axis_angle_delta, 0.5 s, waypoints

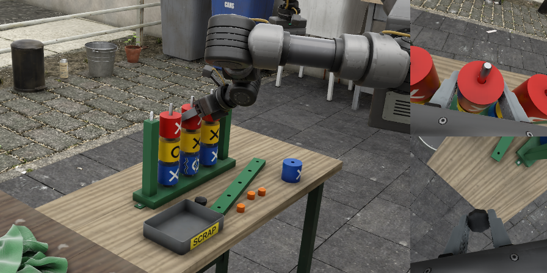R 444 -233 328, 0 0 -100, 75 66 0, 29. L 610 114 213, 78 -23 -58, -29 -96 -1, 57. Base. Camera 56 1536 783, 31 -87 -38, -93 -36 6

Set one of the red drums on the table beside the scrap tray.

right position: 0.0 0.0 0.0; gripper: 1.8
left position: 0.0 0.0 5.7; rotation: -0.76 0.64 -0.12 0.2; gripper: 4.5
base: 0.0 0.0 0.0
